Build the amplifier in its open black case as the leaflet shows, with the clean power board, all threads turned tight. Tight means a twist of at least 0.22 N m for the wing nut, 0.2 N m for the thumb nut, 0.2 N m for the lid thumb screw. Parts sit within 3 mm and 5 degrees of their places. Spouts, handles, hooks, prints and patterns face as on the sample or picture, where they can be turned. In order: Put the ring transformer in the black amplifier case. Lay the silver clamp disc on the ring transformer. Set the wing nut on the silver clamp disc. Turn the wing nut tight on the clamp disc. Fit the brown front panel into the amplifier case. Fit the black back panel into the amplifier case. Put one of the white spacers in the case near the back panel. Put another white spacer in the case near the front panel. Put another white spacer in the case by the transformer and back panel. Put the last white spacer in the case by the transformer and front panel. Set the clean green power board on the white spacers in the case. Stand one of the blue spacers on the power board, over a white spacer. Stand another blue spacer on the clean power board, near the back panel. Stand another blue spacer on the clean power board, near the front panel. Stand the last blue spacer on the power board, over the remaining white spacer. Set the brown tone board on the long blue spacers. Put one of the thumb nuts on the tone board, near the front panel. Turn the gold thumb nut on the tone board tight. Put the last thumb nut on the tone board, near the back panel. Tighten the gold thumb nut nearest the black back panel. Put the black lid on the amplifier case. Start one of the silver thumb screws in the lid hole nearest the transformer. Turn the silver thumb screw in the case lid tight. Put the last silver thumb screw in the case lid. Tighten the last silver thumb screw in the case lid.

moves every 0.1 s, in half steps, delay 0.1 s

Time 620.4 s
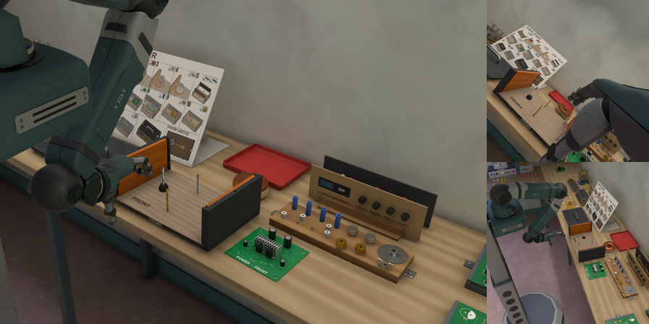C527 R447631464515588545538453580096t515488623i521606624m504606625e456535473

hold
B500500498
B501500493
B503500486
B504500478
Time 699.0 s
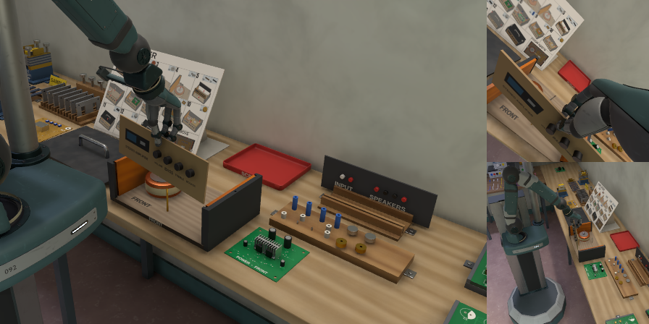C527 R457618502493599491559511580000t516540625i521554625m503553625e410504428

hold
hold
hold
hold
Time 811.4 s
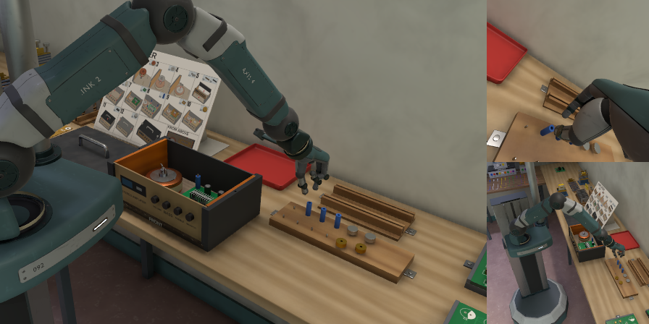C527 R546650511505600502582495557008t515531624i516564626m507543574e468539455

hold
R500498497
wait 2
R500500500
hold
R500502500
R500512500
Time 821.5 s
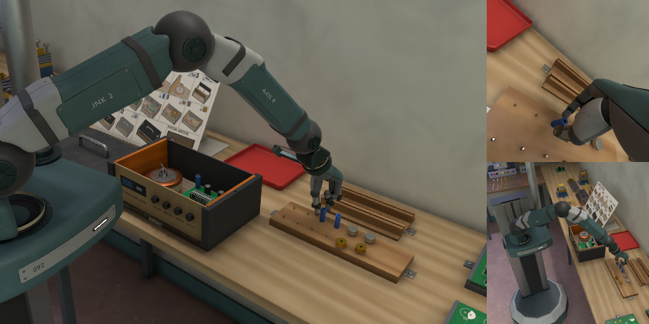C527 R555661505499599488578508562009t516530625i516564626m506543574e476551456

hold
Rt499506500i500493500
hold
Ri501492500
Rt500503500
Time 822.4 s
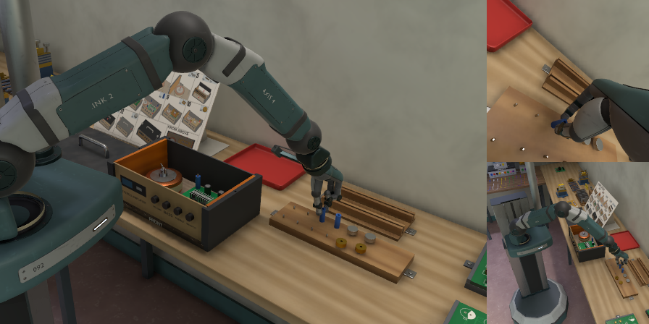C527 R554661506499599488578508562002t515534625i516557626m506544572e476551456

R497462497t501506498m500500497
R482440495m500500497
R462426492500498500500
R434428485500496500500m500500497
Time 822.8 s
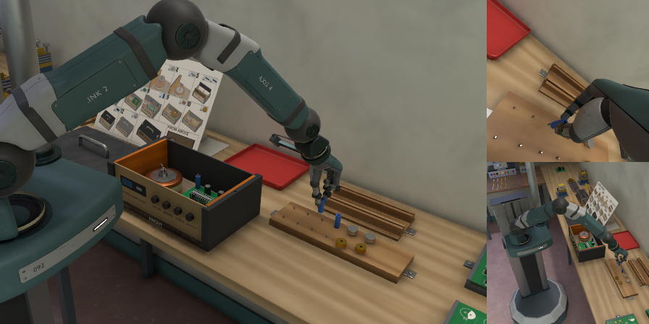C527 R551650505499599488578508563002t515534624i516557626m506544569e471541453

R413440480499494501500
R402448480499492501500
R399450479499492501500
R395458478497492503500
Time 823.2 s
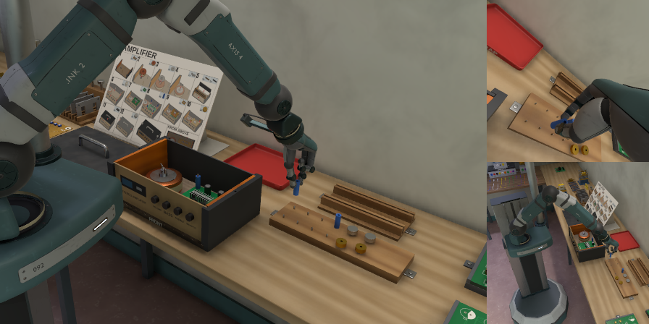C527 R531638500500599488574508566002t515534624i516557626m506544567e457524448

R393468476498492504500
R392484478500490503500
R389494478499490501500
R386500478499488501500
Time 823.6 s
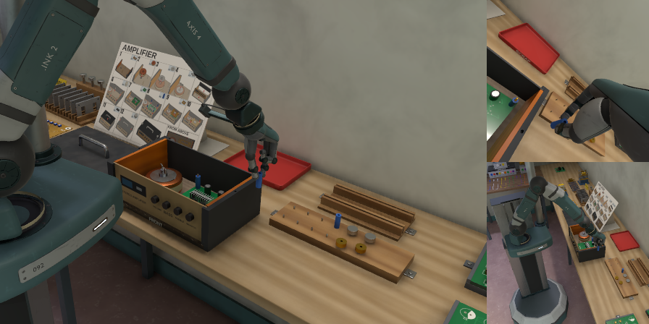C527 R508633495500599487569509571002t515534624i516557626m506544567e444513442

R389504478499488501500
R399520482497488503500
R416536486497488503500
R449544493
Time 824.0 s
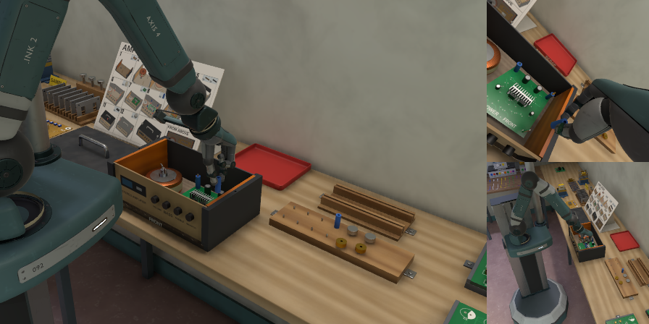C527 R487637491501599487563510577002t515534624i516557626m506544567e435509439

R480540499
R496524501
R499508501500500500500
hold
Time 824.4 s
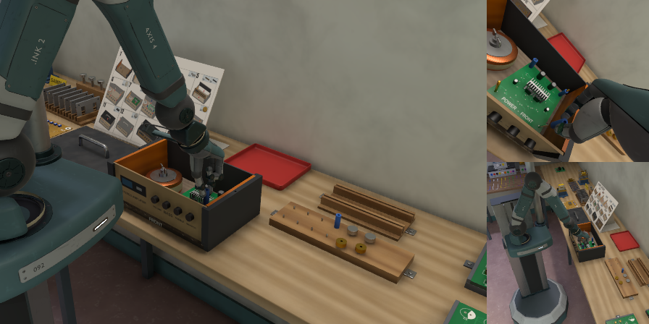C527 R485643491501599486562510578002t515534624i516557626m506544567e438511442

hold
R500516503
R500530506
R500532503
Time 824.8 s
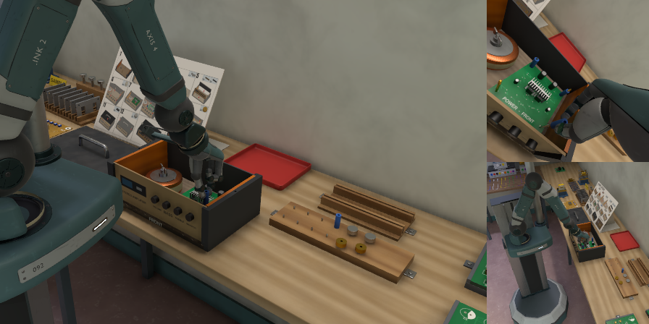C527 R485646491500599487562510578002t515534624i516557626m506544567e440513445

R500528500499500501500
R501522501496498504500
R501518504490496507500
R501516504487494509500
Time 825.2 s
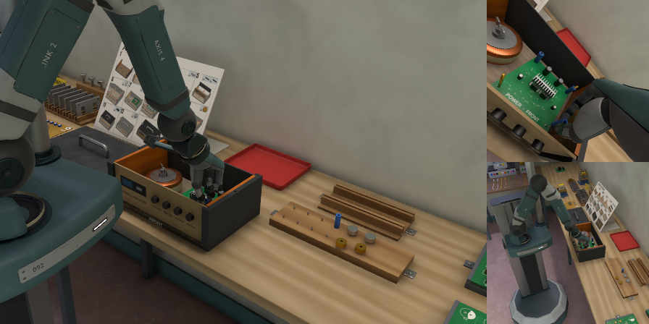C527 R485651492498598483560515578002t515534624i516557626m506544567e443516448

R500516503487494509500
R501514501487494509500
R501516501487492509500
R500522500491494505500
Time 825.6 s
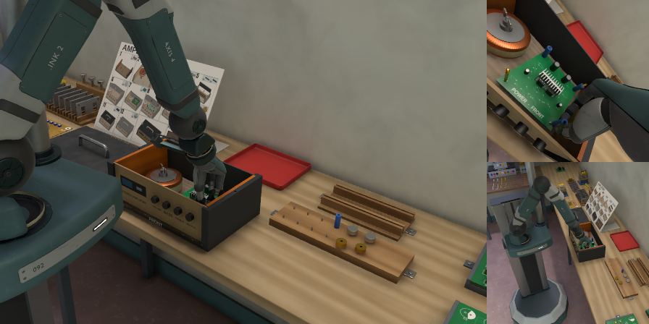C527 R485654492492596473555527579002t515534625i516557626m506544567e446519451

R499528499497498503500i501495498
R499520499499500501500
hold
hold
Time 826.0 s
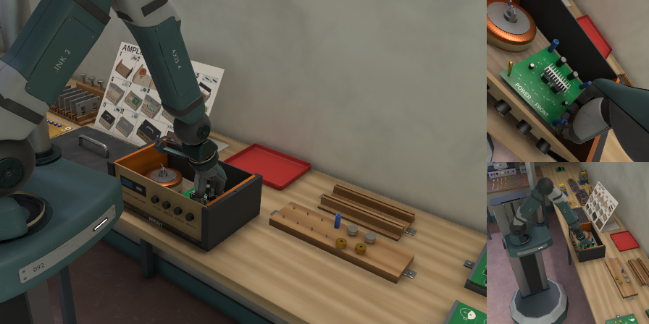C527 R485658492491595471553529579002t515533625i516557625m506544567e448521453

hold
Rt501504499i500497499
Rt501500500i500499500
Rt500498500i500502500
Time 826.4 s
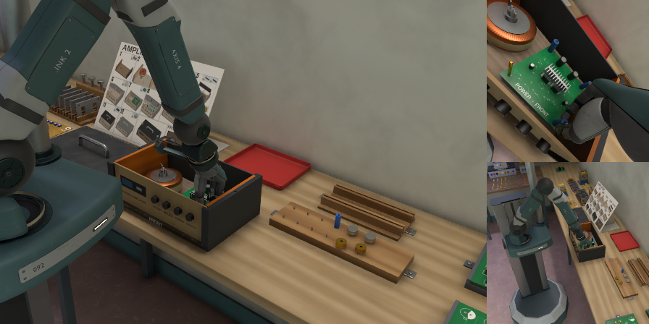C527 R485658492491595471554529579003t515533625i516558625m506544567e448521453

Rt500496500i500504500
hold
hold
Ri499502500m500500502
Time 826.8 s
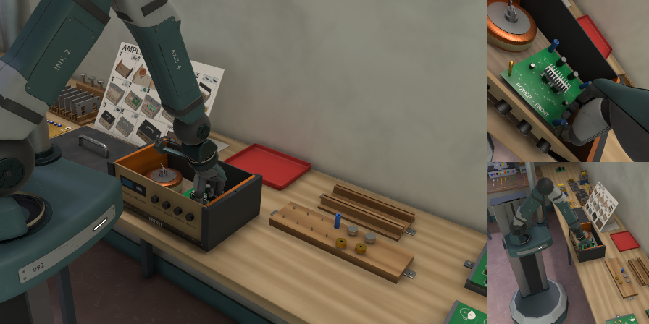C527 R485658492491595471553529579008t515529625i516561625m506544567e448521453

Rt500501500m500498504
R500488500m500498504
R500468500i500501500m500499504
R499442499
R499416499
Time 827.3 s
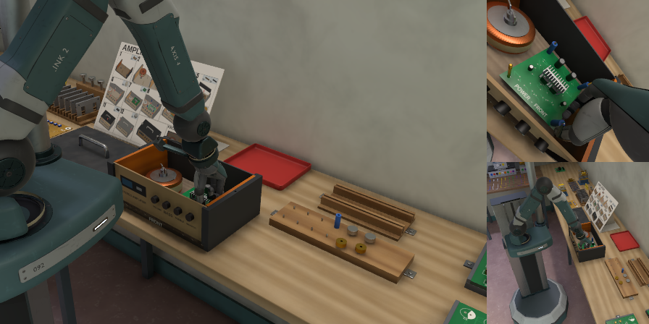C527 R485654492491595471554529579007t515530625i515563625m506542571e445517450

R515414502501504499500m500501502
R545434504504512499500
R575462507504518499500
R596486509506522497500m500501501
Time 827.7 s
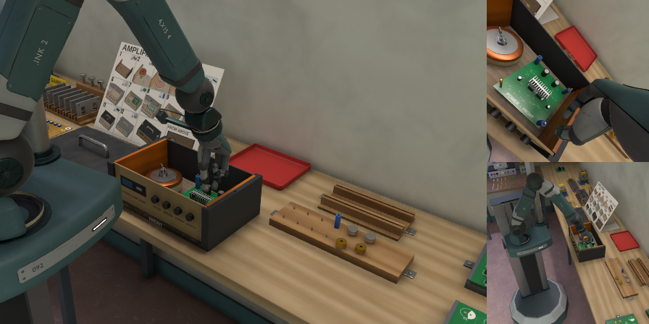C527 R491638493490596474558527577008t515530625i516563625m507543573e441513443

R606498508509522495500
R609500508510522493500
R609506508509522495500
R609514508509522495500
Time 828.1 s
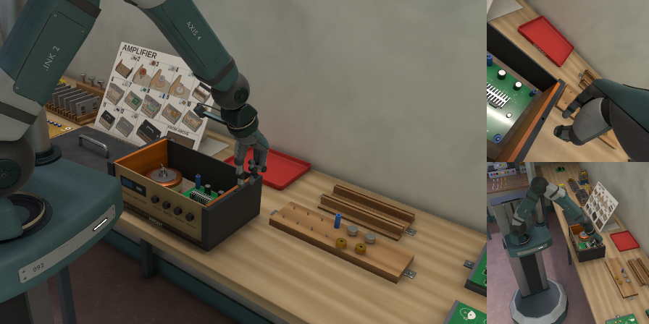C527 R513637495489598481571521567008t515530625i516563625m507543574e451519446

R607522507510520493500
R606526508510518493500
R603530508510518493500
R603532508510516493500
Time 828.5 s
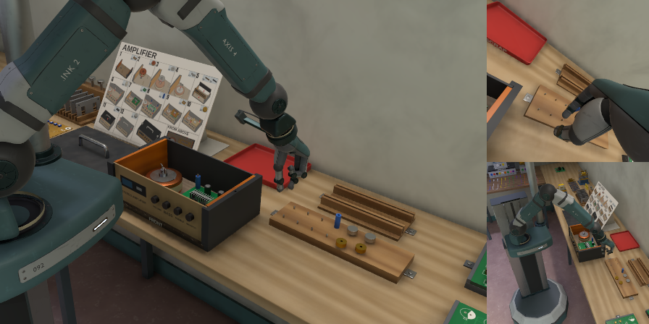C527 R535642497490599488581515557008t515530625i516563625m507543574e464530448

R602532509509516492500
R600530508509514492500
R583526507507512493500
R558520503506508495500
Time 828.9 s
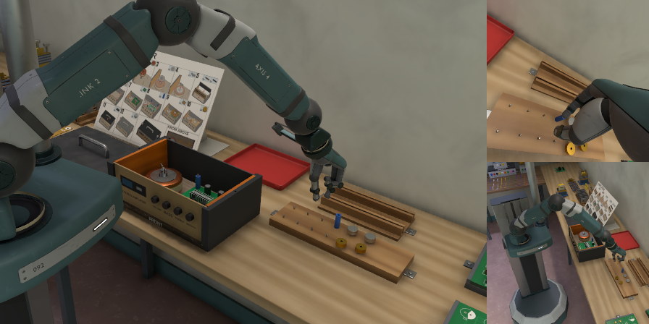C527 R556648499493600495587508549008t515530625i516563625m507543574e474543450

R532512503
R514504500501502499500
hold
hold
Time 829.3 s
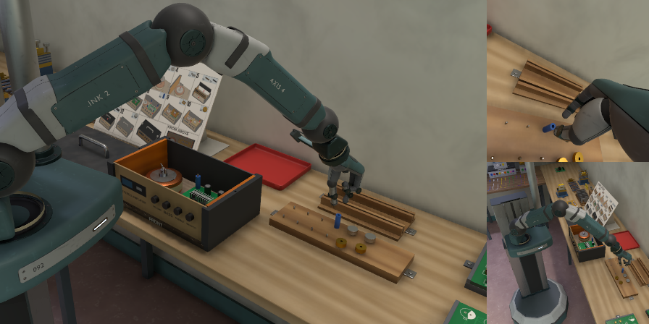C527 R563650500495600497589506546008t515530625i516563625m507543574e477547450

hold
R499512499501500499500
R499526499
R499542499
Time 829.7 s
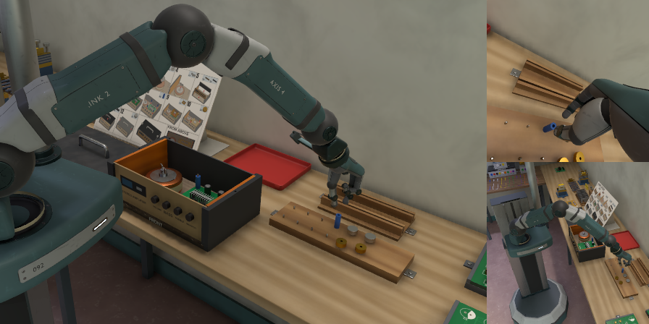C527 R562653499495600498589505546008t515530625i516563625m507543574e477548451

R500546500
R499538499
R501524499
hold
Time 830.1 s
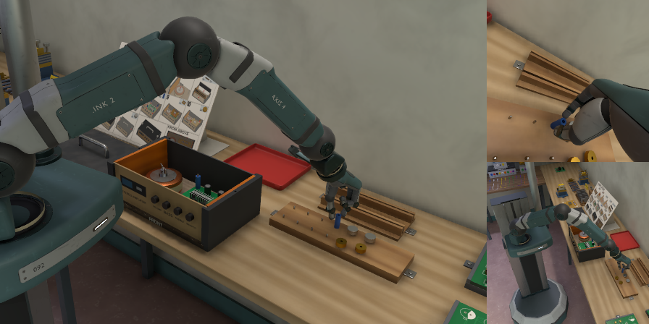C527 R562661499495600498589505546008t515530625i516563625m507543574e479553452

R500502500
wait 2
Rt500506500i500495500
hold
Rt500506500i500495500
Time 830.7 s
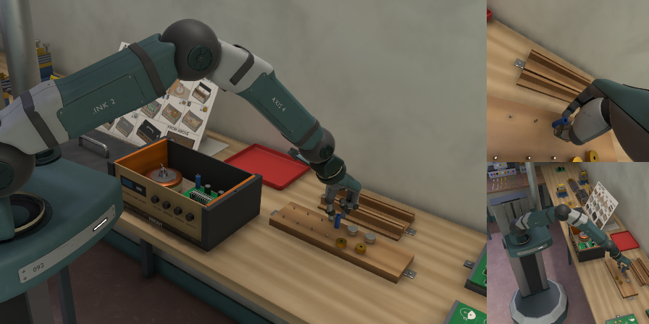C527 R562661499495600498589505546005t515533625i515561626m507543574e479553452

Rt500506500i501494500
Rt501504499i501496499
Rt500505498i501494498m500500497
R500498500
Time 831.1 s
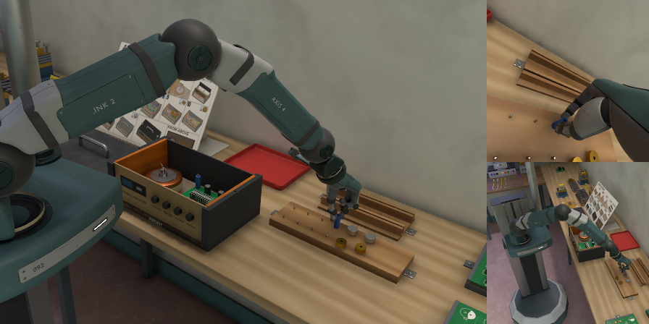C527 R563661499495600498589505546001t515536625i516559626m507544574e479553452

R500484500m500500497
R497464500m500500497
R483442499500498500500
R463430502500496500500t501505498m500500497
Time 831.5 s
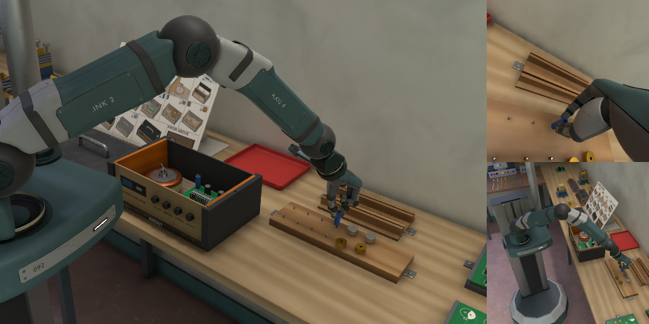C527 R562656499496600498589505546001t515535625i516559626m507544570e477548451

R435434506500494500500
R411448507500490500500m500500497
R399456506499490501500
R398456508499488501500
